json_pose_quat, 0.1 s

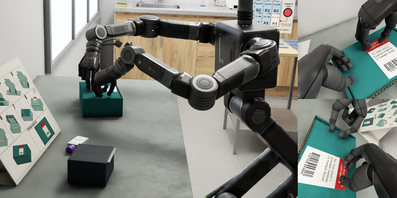R 640 -82 941, 4 -1 -100, 35 94 1, 23, tips 15 28 124, 24 66 125, 7 66 125, -10 40 66, -21 39 60. L 604 34 943, -8 -36 -93, -98 22 0, 16, tips 15 -31 124, 23 -62 125, 6 -62 124, -10 -40 66, -22 -39 60. Base. Camera 893 1793 1490, -25 -92 -30, -97 24 4
{"right": {"position": [0.640, -0.082, 0.941], "rotation": [0.021, 0.177, 0.984, 0.000], "gripper": 0.023, "thumb": [0.015, 0.028, 0.124], "index": [0.024, 0.066, 0.125], "middle": [0.007, 0.066, 0.125], "ring": [-0.010, 0.040, 0.066], "little": [-0.021, 0.039, 0.060]}, "left": {"position": [0.604, 0.034, 0.943], "rotation": [0.146, 0.612, -0.768, 0.119], "gripper": 0.016, "thumb": [0.015, -0.031, 0.124], "index": [0.023, -0.062, 0.125], "middle": [0.006, -0.062, 0.124], "ring": [-0.010, -0.040, 0.066], "little": [-0.022, -0.039, 0.060]}, "base": [0.000, 0.000, 0.000]}

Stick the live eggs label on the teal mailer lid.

{"right": {"position": [0.646, -0.084, 0.937], "rotation": [0.020, 0.182, 0.983, -0.001], "gripper": 0.024, "thumb": [0.013, 0.027, 0.125], "index": [0.023, 0.066, 0.125], "little": [-0.021, 0.039, 0.059]}, "left": {"position": [0.604, 0.035, 0.941], "rotation": [0.147, 0.613, -0.767, 0.117], "gripper": 0.015, "middle": [0.006, -0.062, 0.125], "ring": [-0.010, -0.041, 0.065], "little": [-0.021, -0.039, 0.060]}}
